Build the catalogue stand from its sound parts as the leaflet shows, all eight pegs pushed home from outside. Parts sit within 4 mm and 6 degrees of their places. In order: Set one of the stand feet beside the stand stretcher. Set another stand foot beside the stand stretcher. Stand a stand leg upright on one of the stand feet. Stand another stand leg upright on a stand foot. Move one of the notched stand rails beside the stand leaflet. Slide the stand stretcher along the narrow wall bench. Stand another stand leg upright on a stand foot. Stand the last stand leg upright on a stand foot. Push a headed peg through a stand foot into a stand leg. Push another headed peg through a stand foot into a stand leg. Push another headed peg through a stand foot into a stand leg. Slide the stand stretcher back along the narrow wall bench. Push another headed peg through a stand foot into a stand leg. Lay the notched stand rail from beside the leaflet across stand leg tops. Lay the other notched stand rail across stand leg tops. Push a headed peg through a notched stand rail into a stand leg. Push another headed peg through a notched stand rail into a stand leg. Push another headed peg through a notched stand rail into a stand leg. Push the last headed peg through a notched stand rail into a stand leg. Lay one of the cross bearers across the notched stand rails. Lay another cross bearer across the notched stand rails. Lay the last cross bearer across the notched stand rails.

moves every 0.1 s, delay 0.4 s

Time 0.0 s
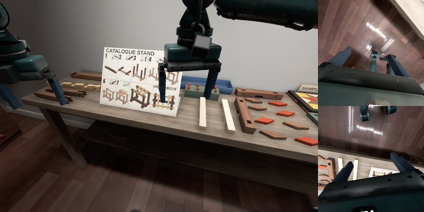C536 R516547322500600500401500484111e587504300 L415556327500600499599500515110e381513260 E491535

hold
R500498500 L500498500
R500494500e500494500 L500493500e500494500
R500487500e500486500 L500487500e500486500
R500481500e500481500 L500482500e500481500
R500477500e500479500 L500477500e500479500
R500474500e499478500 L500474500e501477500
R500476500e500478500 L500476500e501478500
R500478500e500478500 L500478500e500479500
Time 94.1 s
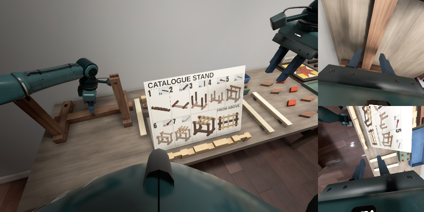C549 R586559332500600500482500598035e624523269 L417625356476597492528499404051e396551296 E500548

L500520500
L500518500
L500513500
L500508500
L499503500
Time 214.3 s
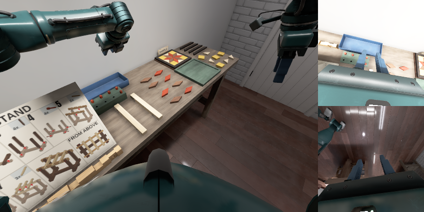C549 R587558331523597487551499586051e617513276 L443570390450571549570500571027e419525308 E500548

L501541499
L502545499e504519503
L502547499
L502547499
L501547499
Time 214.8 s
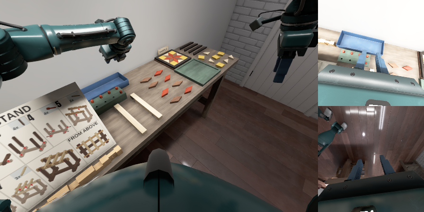C549 R587558331523597487551499586051e617513276 L444581389450571549570500571027e419530308 E500548

L501543499
L501537499e507519500
L501528499500501500500e507513501
L501517500e503508499
L500509500e502506500
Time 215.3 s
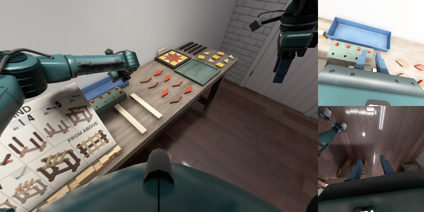C549 R587559331523597487551499586051e617513276 L444605389450571549570500571027e422543310 E500548

L500504500e501502500
hold
hold
hold
hold
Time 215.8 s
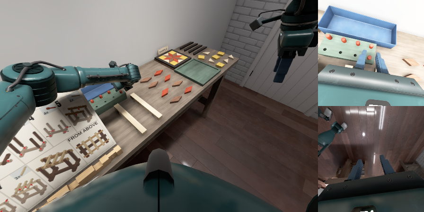C549 R587558331523597487551499586051e617513276 L445618388450571549571501571027e425550310 E500548

hold
L499500500
L499499500
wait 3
L500505500
L500509500
L500514500
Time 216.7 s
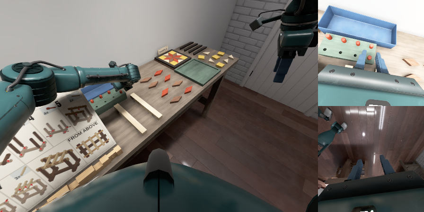C549 R587558331523597487551499586051e617513276 L445618388450571549571500571027e425550310 E500548

L500516501
L500514500
L500508500
L500504500
L500503500
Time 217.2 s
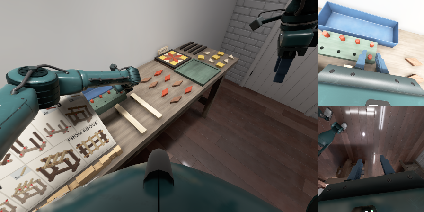C549 R587558331523597487551499586051e617513276 L445621388450571549571500571027e426552310 E500548

L500502500
hold
hold
L500500500500500500473
hold
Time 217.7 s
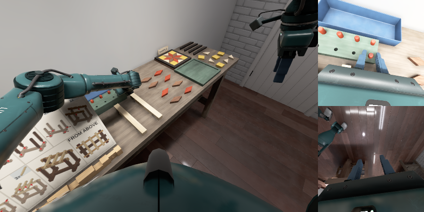C549 R587558331523597487551499586051e617513276 L445626388450571549571501571027e427555309 E500548

hold
hold
hold
hold
L500499500
L500497500
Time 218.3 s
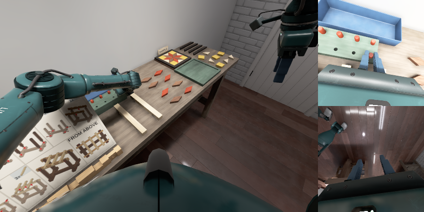C549 R587558331523597487551499586051e617513276 L445626388450571549571500571014e428555309 E500548

L500494500
L500488500
L500483500
L500478500e494484501
L500474500
L500469500
L500465500
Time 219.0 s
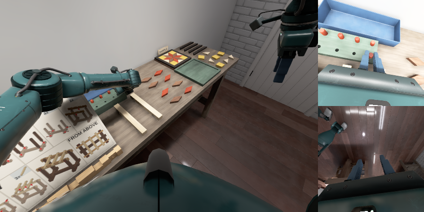C549 R587558331523597487551499586051e617513276 L445623388450571549571501571013e426553309 E500548

L501458500501500500500
L501453500e492474499
L502450501501500500500e496472499
L501449501e497472498
L500450501
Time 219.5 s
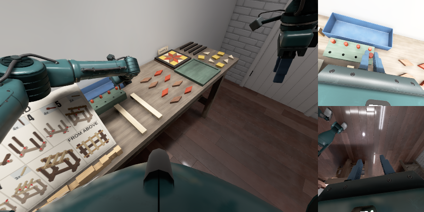C549 R587558331523597487551499586051e617513276 L445608388450571550571500570013e423545310 E500548

L499450501
L499457500
L499465499499499500500
L498476499
L499485500499500501500
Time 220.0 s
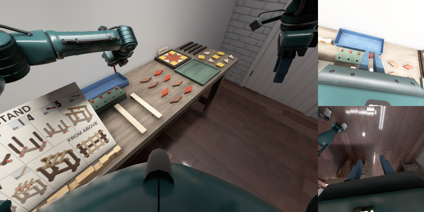C549 R587558331523597487551499586051e617513276 L445584389451570551571499570013e419530308 E500548

L499493500
L500497500500500500500
hold
hold
hold
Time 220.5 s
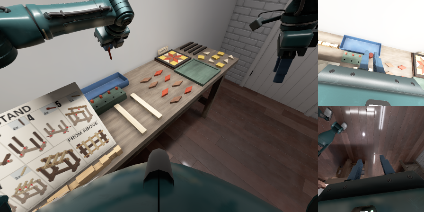C549 R587558331523597487551499586051e617513276 L445564389450571550571501571013e420523307 E500548

B499502501
B497505503
B495508506
B493511508
B491514510
B489517512
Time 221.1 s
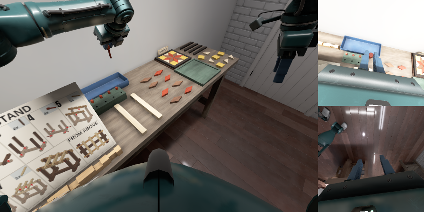C549 R587558331523597487551499586051e616513276 L444564389450571550571501571013e419523307 E500548

B487520515
L500500500 B486523517
B484525518
B483527519
B481529521
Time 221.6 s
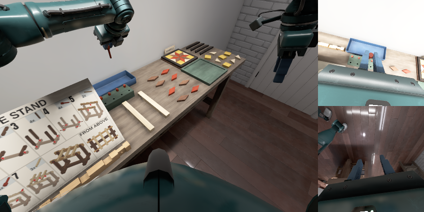C549 R587558331523597487551499586051e615513276 L444564389450571549571501571013e418523306 E500548

B480531523
B478533524
B477535525
B476536527
B476537527
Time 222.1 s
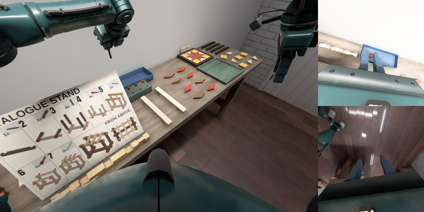C549 R587558331523597487551499586051e616513276 L445564389450571550571501571013e420523307 E500548

B476538528
B475538528
B475538528
B475538528
B475538528
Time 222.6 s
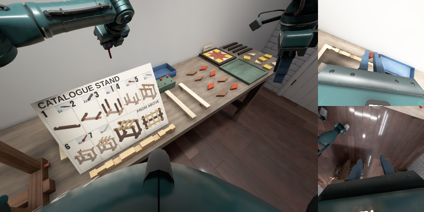C549 R587558331523597487551499586051e617513276 L445564389450571550571501571013e420523307 E500548

B475538527
B476537527
B477536526
B478534525
B479533524
